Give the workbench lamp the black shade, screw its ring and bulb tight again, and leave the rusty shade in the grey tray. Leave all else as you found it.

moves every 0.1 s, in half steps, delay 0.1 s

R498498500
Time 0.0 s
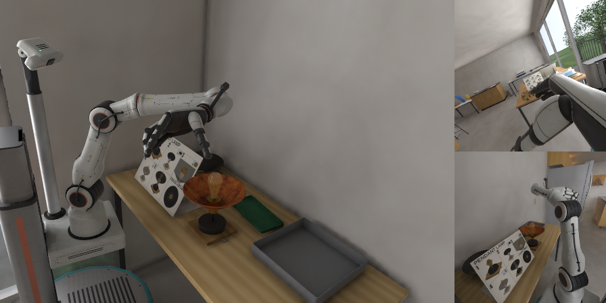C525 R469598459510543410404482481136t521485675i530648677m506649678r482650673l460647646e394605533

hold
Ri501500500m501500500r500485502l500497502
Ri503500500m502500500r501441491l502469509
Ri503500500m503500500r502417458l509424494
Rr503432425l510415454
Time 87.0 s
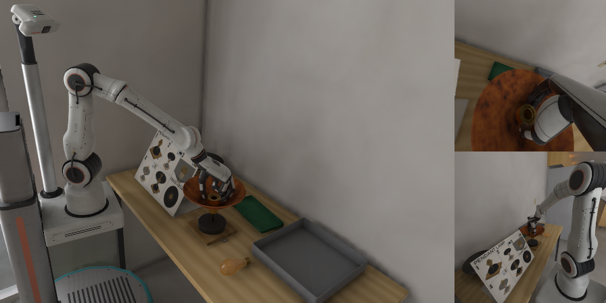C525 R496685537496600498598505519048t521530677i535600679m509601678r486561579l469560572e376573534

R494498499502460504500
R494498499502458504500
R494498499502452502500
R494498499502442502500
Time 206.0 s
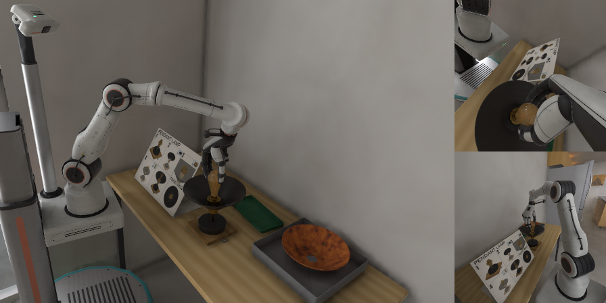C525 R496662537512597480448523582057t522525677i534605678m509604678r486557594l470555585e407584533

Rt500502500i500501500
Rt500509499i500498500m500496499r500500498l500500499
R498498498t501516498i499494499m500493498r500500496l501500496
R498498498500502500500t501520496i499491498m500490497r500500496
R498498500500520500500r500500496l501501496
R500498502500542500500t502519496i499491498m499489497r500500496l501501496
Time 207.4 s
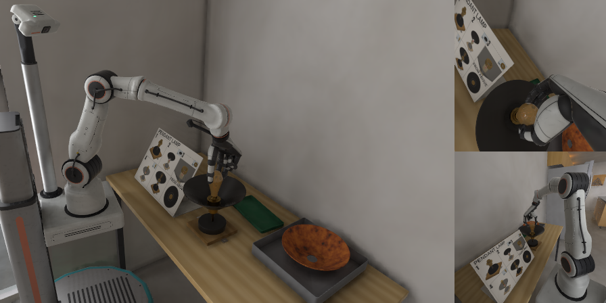C525 R496662538484597482558524578054t521528677i534603678m508603678r486558581l469558573e389576532

R499498494498574496500
R499498494498572496500
R497498494496572498500r499502499
R497498494496570498500
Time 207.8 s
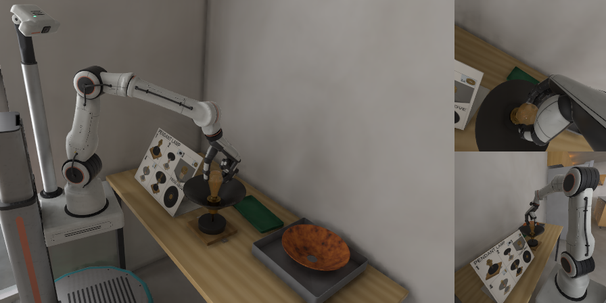C525 R497662537477597493591524535054t522528677i534603678m508603678r486560580l469559572e381574534

R497500494498568498500
R497498494498568498500
R495498494496570500500
R495500494496572500500t499519496
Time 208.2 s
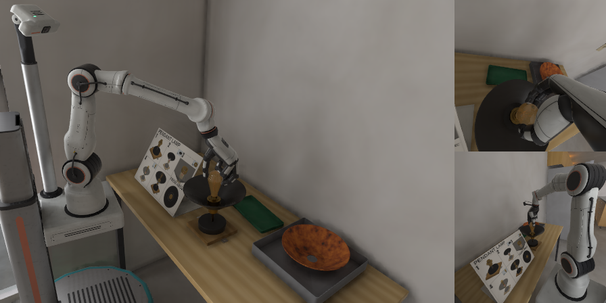C525 R497663537477597506596523483054t522528677i534603678m508603678r485561580l469559572e377574535

R495500494496572500500
R493498495498574502500
R493500495498584502500
R493500495498594502500
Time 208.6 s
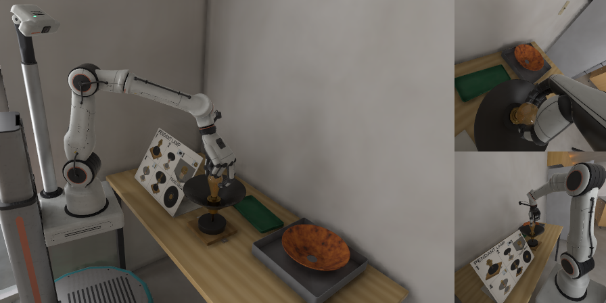C525 R497663537482597516576523440054t522528677i534603678m509603678r485561580l469559572e378574536

R492498497498598502500
R492498497498600504500
R492500499498600504500
R492500499500598504500
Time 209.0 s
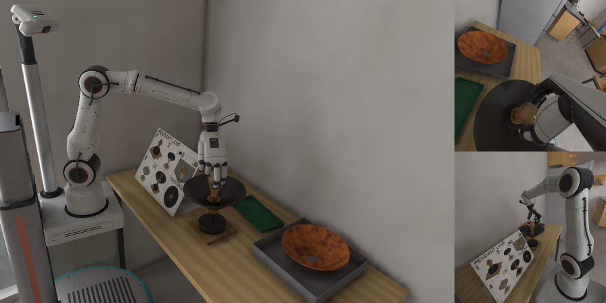C525 R496663537500597524505524403054t522528677i534603678m509603678r485561580l469559572e390576539

R490498501500600504500
R492500503500602504500
R492498503502598502500
R493498505502598502500
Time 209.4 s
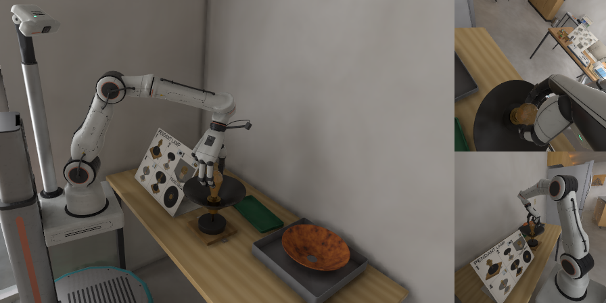C525 R496663537516597517436523427054t521527677i534603678m508603678r485561580l469559572e402581540

R494500505502600502500
R495498507502602502500
R497498506502600500500
R499498506502594500500
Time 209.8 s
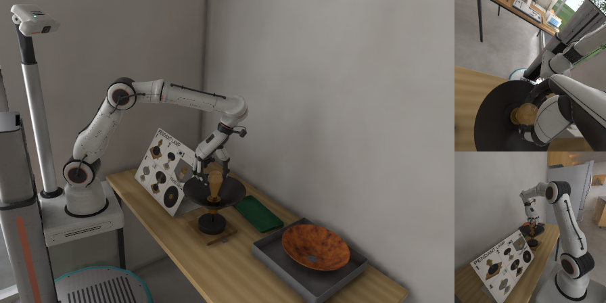C525 R496663537523597500403523493054t521527676i534603678m508603678r485561580l469559572e410585538

R498498504504582500500
R498498502504560500500
R498498502504536498500
hold
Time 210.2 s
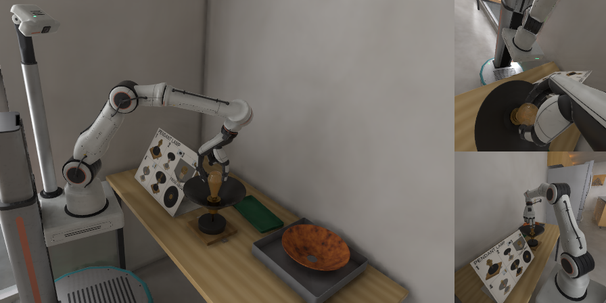C525 R496663537519597488414523546054t520527676i534602678m508603678r485561580l469559572e411586535

R498498500502500498500
R498498500
hold
hold
hold
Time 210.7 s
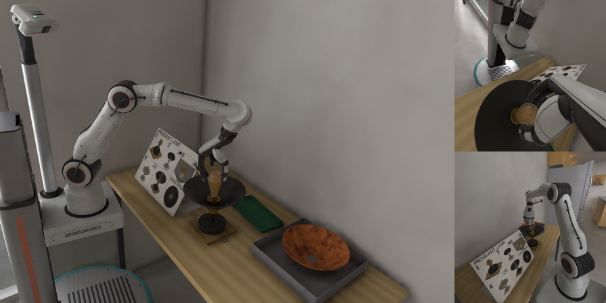C525 R496663537520597488415523548054t521527676i534603678m508603678r485561580l469559572e411586535

R496498502
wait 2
Rt501514498i499494499m500493498
Rt500504500i500498500m500498500
Rt500499500i500501500m500501500
R496498500500496500500t500499500i500502500m500501500
R498498498500478500500t500499500i500502500m500502500
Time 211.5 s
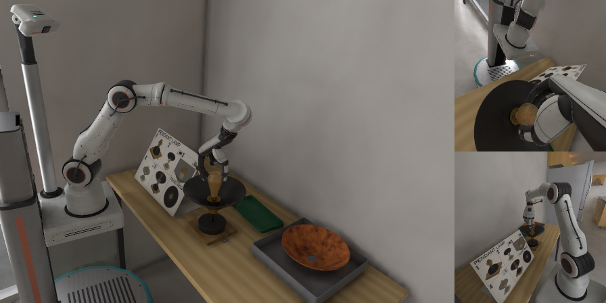C525 R495663537520597488415524547057t521525677i534603678m508603678r485561580l469559572e410585535

R498498498500454500500t500499500i500503500m500503500
R498498496500428500500t500495500i500507500m500507500r500499502l500499502
R497498492500408500500i500507500m500507500r501496505l501497504
R497498492500400500500t500497500r500497509l501497508
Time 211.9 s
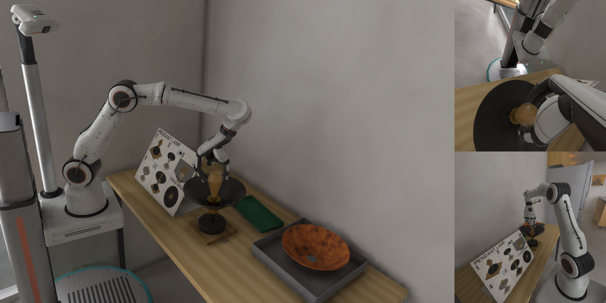C525 R495663537524597496405524518063t521523677i534607678m508607678r485561580l469559573e410585537

R499500494498400500500r500500506l501499505
R501498494496398500500t500501500r500500504l501500503
R501498494496398500500r500500503l501500502
R501498494498398500500l500500502
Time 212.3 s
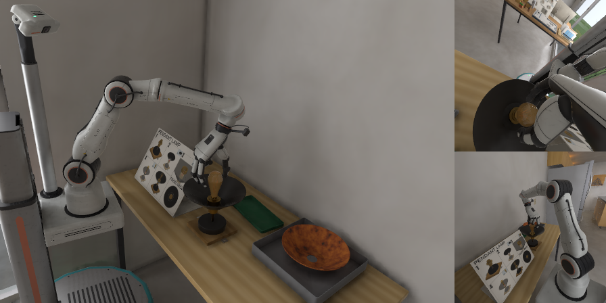C525 R496663537519597516425524438070t521520677i534612678m508612678r486558589l470556580e402581540

R502498496498400500500r500500503l500500502
R504496498498398500500r500500503l500500503
R504496500500398498500
R504498500500398498500r500499502
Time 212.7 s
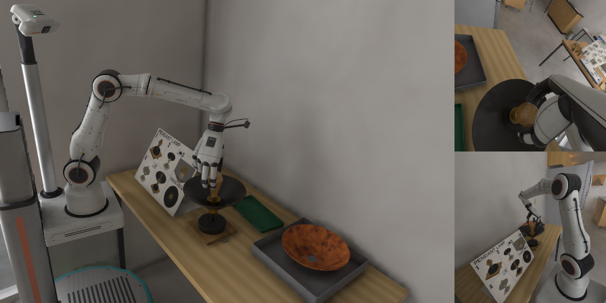C525 R496663537501597524489524403070t521521677i534612678m508612678r486558593l469556583e391577539

R504498500500400498500l501499501
R504496502500402496500
R502496502500406496500
R502498502502410496500
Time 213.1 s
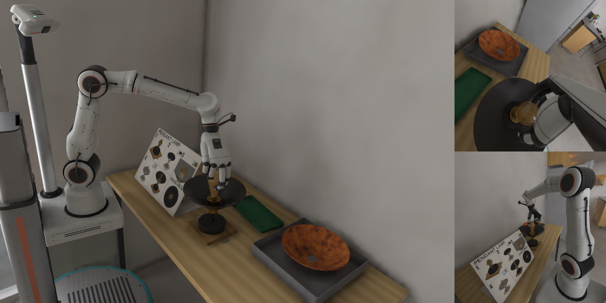C525 R496663537486597520551524418070t521521677i534612678m508612678r486557594l470555585e383575537

R502498502502418496500
R500496502502422496500
R500498502502428498500
R500498502502430498500
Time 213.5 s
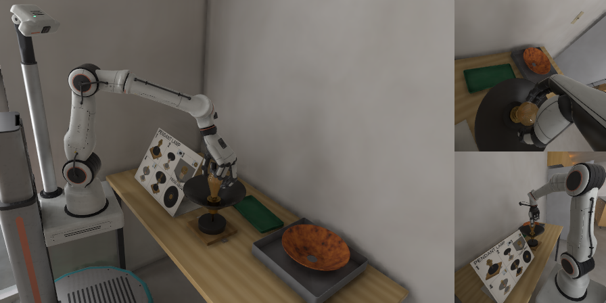C525 R496663537476597506593524472070t521521677i534612678m508612678r486557594l470555585e378574535

R500498502502430498500
R498498502504432498500
R498498502504432498500
R498498502502432500500
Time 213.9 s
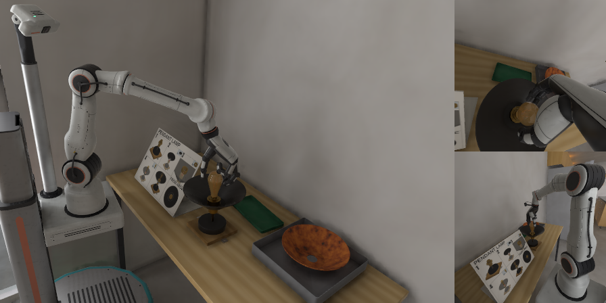C525 R496663537477597493594524524070t521521677i534612678m508612678r486557594l470555585e380574534

R498498502502432500500
R498500502504428500500
R496500502502426502500
R494500503502424502500
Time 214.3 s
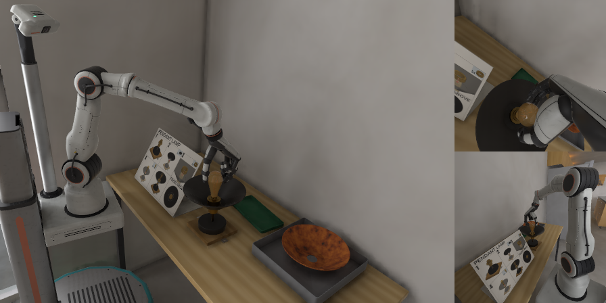C525 R496663537484597483568524569070t521521677i534612678m508612678r486557594l470555585e387576533

R494500503502420502500
R494498501502414502500
R496498498502412502500
R496500498500412504500
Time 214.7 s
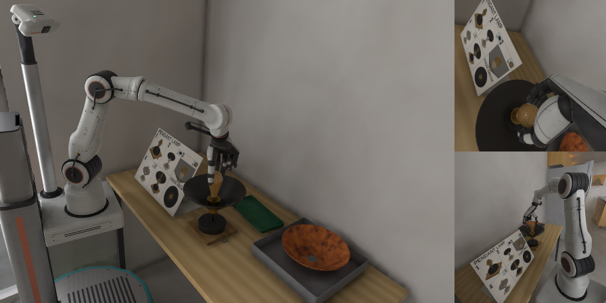C525 R496663538496597477522524595070t521521677i534612678m508612678r486557594l470555585e395578532

R494500499500410504500
R494500499500424504500
R496500498498442504500
R498500498498468504500
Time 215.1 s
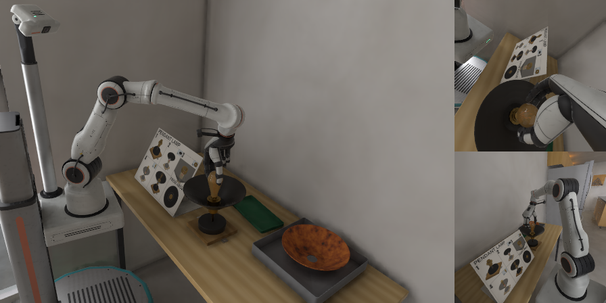C525 R496663537512597480456524587070t521521677i534612678m508612678r486557594l470555585e405583532

R498500500
R498500500500498502500
hold
hold
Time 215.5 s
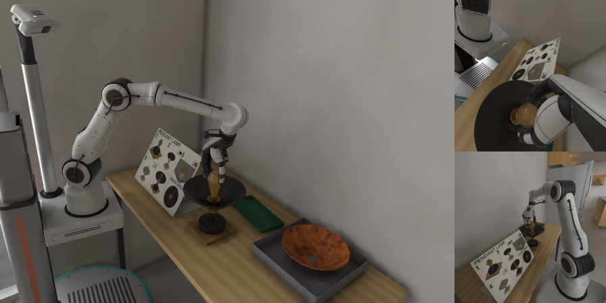C525 R496663538513597481447523582070t521521677i534612678m508612678r486557594l470555585e407583533

Rt500501500i500499500m501498500
Rt500505500i500495500m501495500
Rm500494500
Rt500505500i500495500m500494500
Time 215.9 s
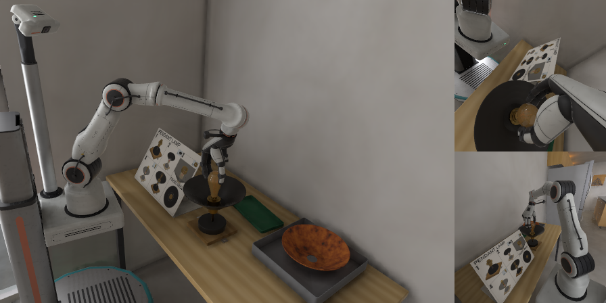C525 R496663538513597481447523582064t521524677i534609678m509609678r486557594l470555585e407584533

Rt500499500i500494500m500494500
Rt500499500i500494500m500494500
Ri500494500m500499500
R498498498i500494500
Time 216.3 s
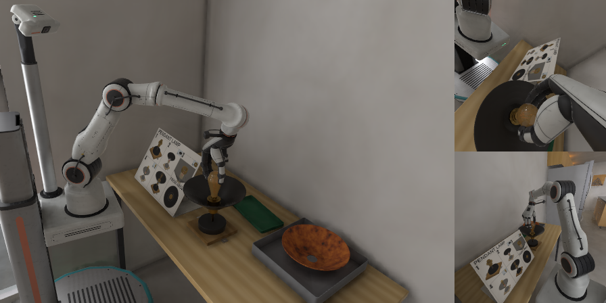C525 R496663538512597481447523582058t521523677i534602678m509603679r486557594l470555585e407584533

Rt501507499i500498499m500496499r500500499l500500499
Rt501514498i499495499m500492498r500500496l500501497
Rt501520497i499491498m499490497l501501496
R498498500500516500500i499490498m499490497r500500496l501501496
R500498500498538500500t501519497i499488498m500488497r500500496l501501496
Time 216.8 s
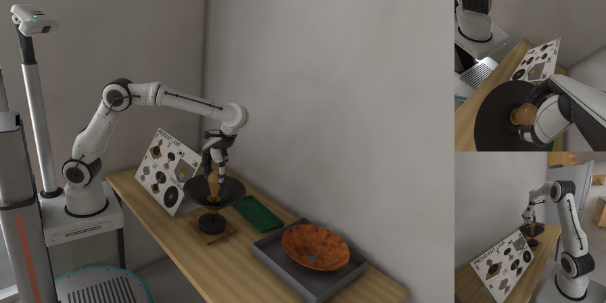C525 R496663538511597480451523584054t521526677i534601678m509602678r486557590l470556581e407583532

R502498500500560500500r500500496
R502498500500580498500t503519497i498489498r500501496l500501497
R502498498500590498500r500501496l500501497
R502498496500590496500
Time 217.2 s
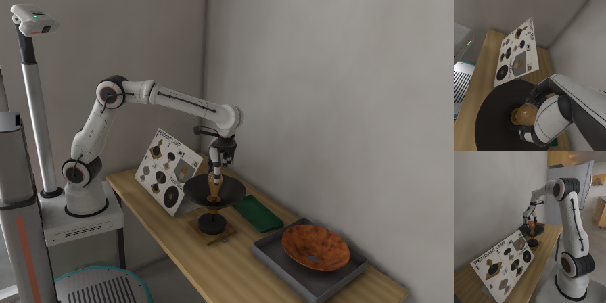C525 R496663538500597476495524597053t520526677i534600678m509602678r486557585l470557577e402581532

R502498496500588496500r499501496l500501497
R501498494500584496500
R499498494500582496500
R497498494498578496500r500502498l500501498
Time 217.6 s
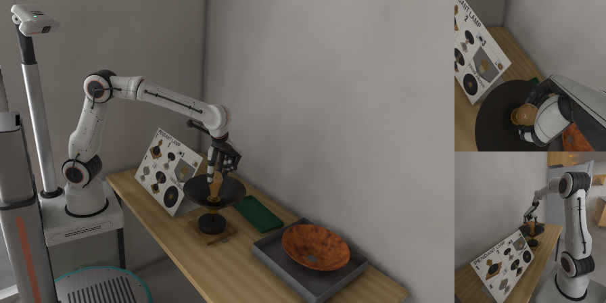C525 R497663538484597483561524576053t520526677i534601678m509602678r486558581l469559574e390576532

R497498492498576498500
R497498492498574498500
R495498494496570498500r499502499
R493500495496566498500
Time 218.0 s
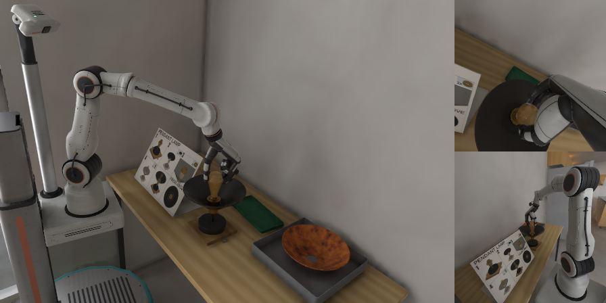C525 R497663538478597492590524537053t521527677i534601678m509602678r486560580l469560572e383575534

R493500495498566498500
R493500495498568500500
R493500495496570502500
R491500495496572502500
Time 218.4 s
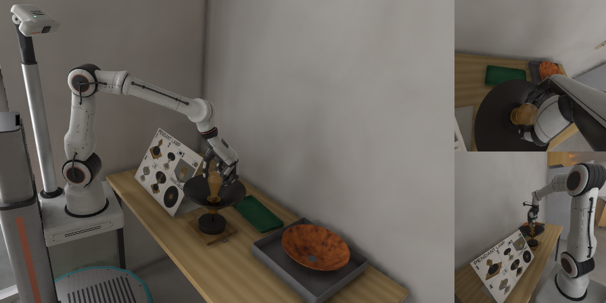C525 R497663537477597506595523481053t522527677i534601678m509602678r485561579l469560572e377574535

R491500495498572500500
R490500497498576502500
R490500497498582502500
R490500497498592502500
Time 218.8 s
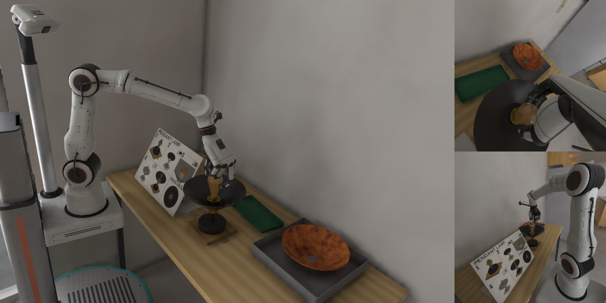C525 R497663537485597518569523431053t522527677i534602678m510602679r485561579l469560572e379574536

R488500499498598504500
R488500499498602504500
R488500501498602504500t499518496i499488497m499488496
R490500503500602504500
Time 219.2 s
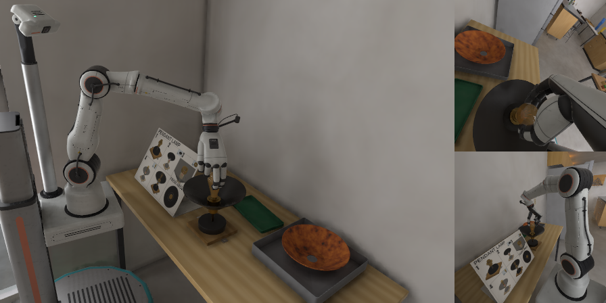C525 R496663536499597523512523404054t523527677i534601678m510602678r485561579l469560572e385575538

R490500503500602504500
R491498505500602504500
R491498507502600504500
R493498507502600502500
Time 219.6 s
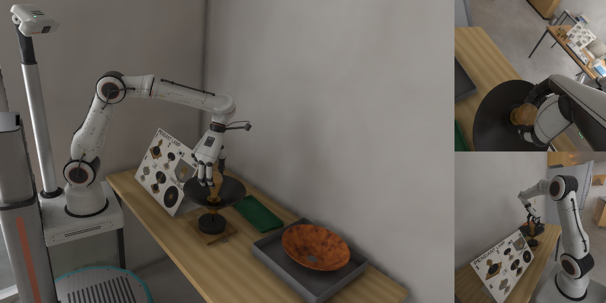C525 R496664536516597518440524423053t522526676i535601678m509602678r485561579l469560572e398579540

R495498507502600502500
R495498509502602502500
R497498508502600502500
R499498508502600500500
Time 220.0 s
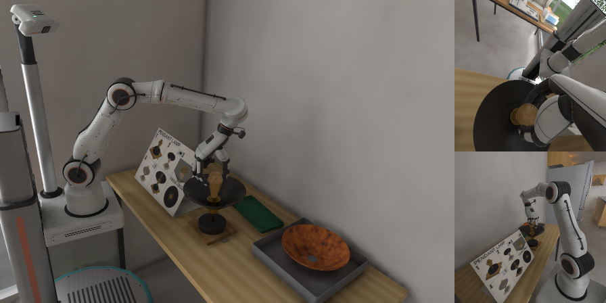C525 R495664537523597500403523496053t521526676i535600678m509601678r485561579l469560572e410585538

R499498506502590500500
R498498504502568500500
R500498502502540498500
R498496500504516498500
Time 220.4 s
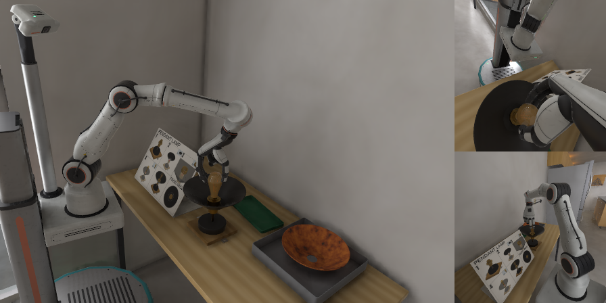C525 R495664537520597488413523544053t521526676i534600678m509601678r485561579l469560572e411586536

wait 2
Rt500511499i499495499m500494498
Rt500501500i500499500m500499500
Rt500499500i500501500m500501500
R498498500500496500500t500498500i500501500m500501500
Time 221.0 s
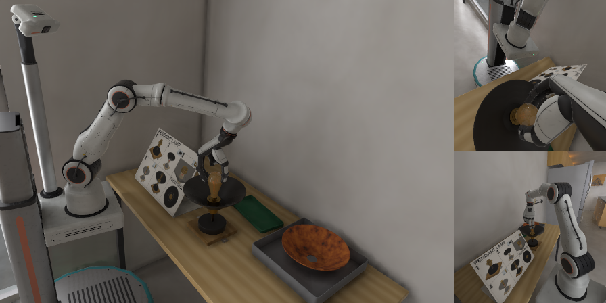C525 R495664537520597489415523548056t521525676i535601678m509603678r485561579l469560572e410585535

R498498498500478500500t500498500i500502500m500502500
R498498496500454500500t500497500i500502500m500502500
R497498494500428500500t500494500i500510500m500509500r500499502l500499502
R497500494498408500500t500496500i499509500r500497509l501497508
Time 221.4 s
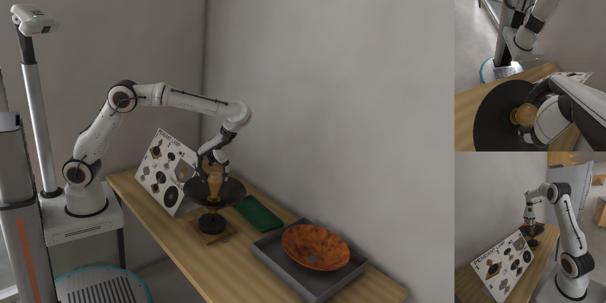C525 R495664537523597495406524526061t521522676i535604678m509605678r485561579l469560572e410585536

R497500494498400500500t500499500i499506500m500505499r500498506l501498505
R497500494498398500500t500502500r501496506l501498507
R501498494498400500500r501497505l501499506
R501498494498398500500
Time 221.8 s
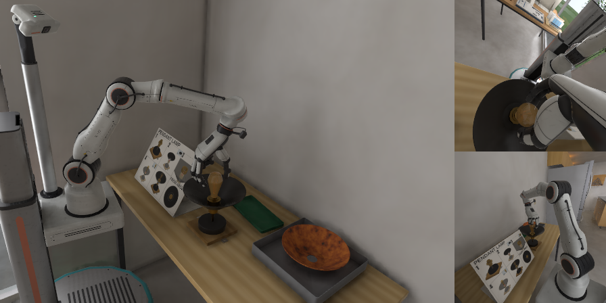C525 R495664537521597512414525454071t521520676i534612678m509612678r486557588l469556580e405582540

R501498494498398500500r500500503
R502498496498400500500r500501502l500500501
R504498498498398498500
R504498500498398498500r500501502
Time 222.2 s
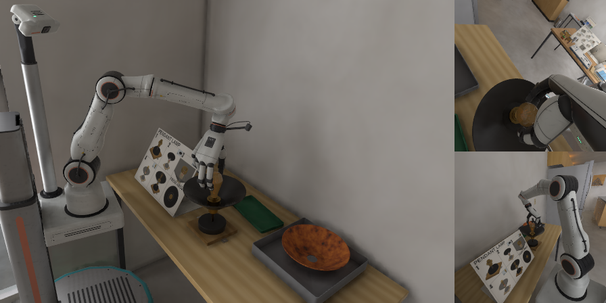C525 R496664537506597524471524408070t521521676i534612678m509612678r486556592l469556584e394578539

R504496500498400498500
R504496500500398498500
R502498502500402498500
R502498502500402496500
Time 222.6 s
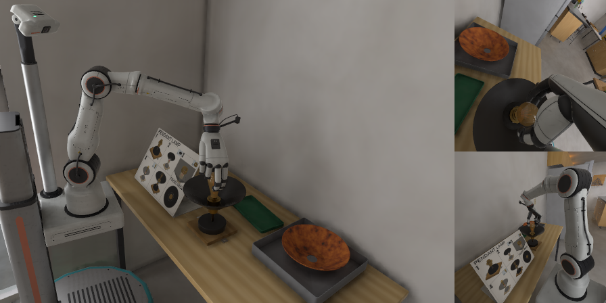C525 R496664537488597521544525413070t521521676i534612678m509612678r486557594l469556584e383575537

R502498502502412496500
R500498502502420496500
R500498504502424496500
R500496502502430498500
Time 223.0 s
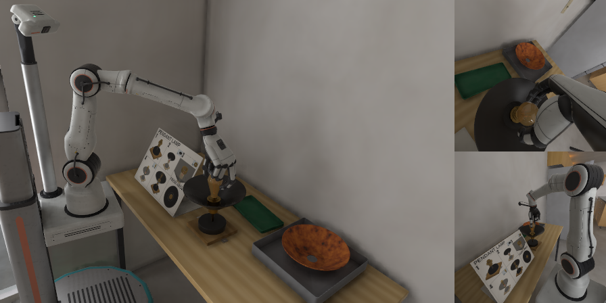C525 R496664537478597509588524459070t521521676i534612678m509612678r486557594l469556584e378574536

R498498502502432498500
R498500502502432498500
R498500502502432498500
R498498502504434500500
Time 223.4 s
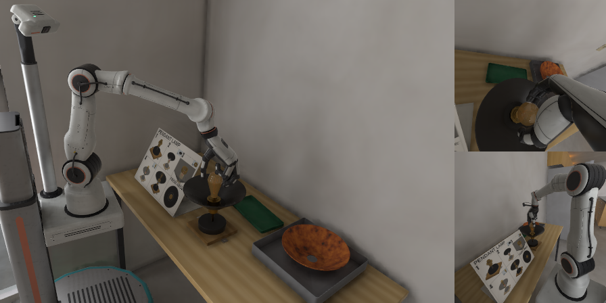C525 R496664537476597497597524509070t521521676i534612678m509612678r486557594l469556584e379574535

R498498502504434500500
R496500502502432500500
R496500502502428500500
R496500502502424500500
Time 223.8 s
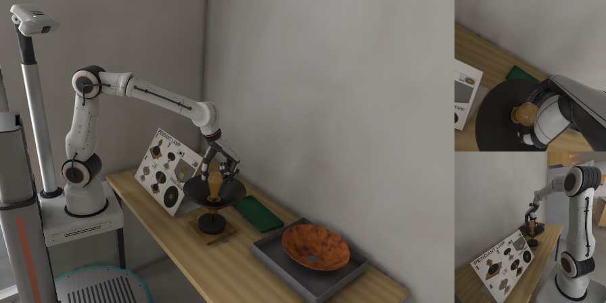C525 R496664538481597485579524556070t521521676i534612678m509612678r486557594l469556584e385575533

R496500502502422502500
R494500503502420502500
R494500501502418502500
R494500499500414504500
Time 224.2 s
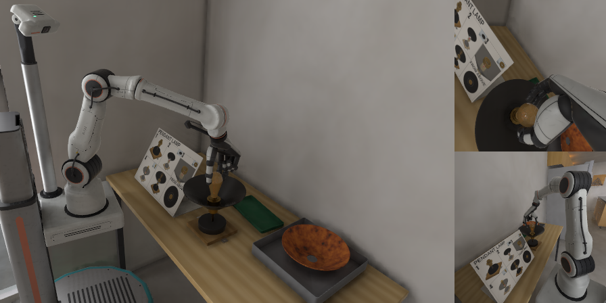C525 R496664538493597478534523591070t521521676i534612678m509612678r486557594l469556584e394578532

R494500499500410504500
R494502499500410504500
R494500499500420504500
R494500501500440504500
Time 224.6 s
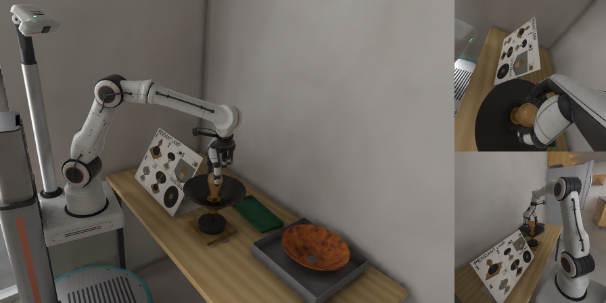C525 R496664537507597477476524594070t521521676i534612678m509612678r486557594l469556584e402581532

R496500498498462504500
hold
R498500500500498502500
hold
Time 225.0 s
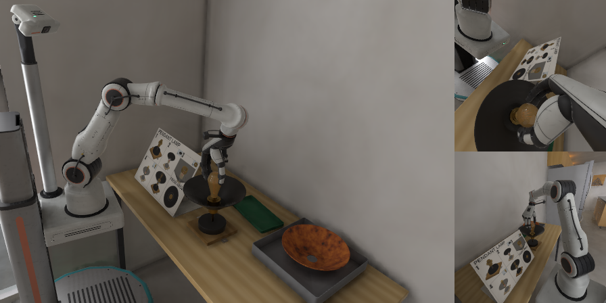C525 R496664538513597480448523582070t521521676i534612678m509612678r486557594l469556584e407583533

hold
Rt500505500i500495500m500495500
hold
Rt500505500i500494500
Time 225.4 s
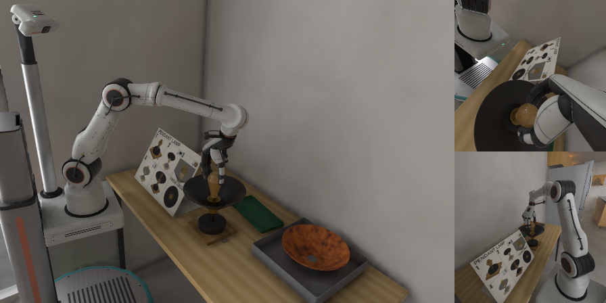C525 R496664538513597481448523582063t521524676i534609678m509608678r486557594l469556584e407583533

Rt500504500i500494500m500496500
Rt500499500i500494500m500496500
Ri500494500m500496500
Ri500494500m500496500
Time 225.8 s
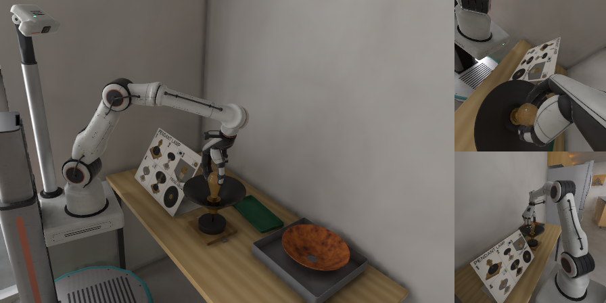C525 R496664538513597481448523582057t521525677i534603678m509604678r486557594l469556584e407583533

Ri500500499m500496500
Rt500507500i499496499m500498500r499500499
Rt501515498i499493498m500496498r500500496l501500497
Rt501520497i499489498m499493497l501501496
Rm499492498r500500496
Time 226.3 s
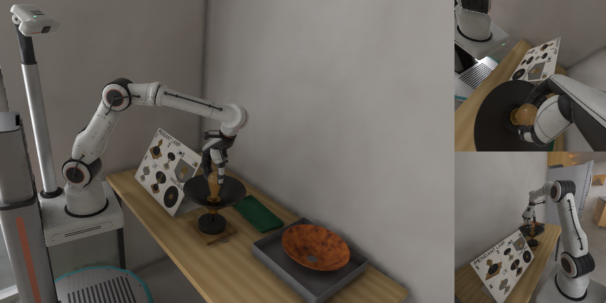C525 R495664538513597481448523582054t521526676i534601678m509602677r486557590l470556582e407583533

R498498500500512500500t501519497i499488498m500491498r500500496l501501496
R500498500500532500500r500500496
R502498500500556500500t502519497r500501496l500501497
R502498500500576500500r500501496l500501497
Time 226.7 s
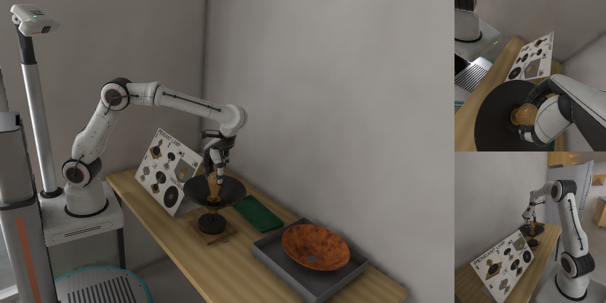C525 R496664538509597479462523589053t520527676i534600678m509602677r486557586l470557578e406583532

R504498500500588498500
R504498498500590496500t503519497r499501496l500501497
R502498496500588496500
R502498496500584496500
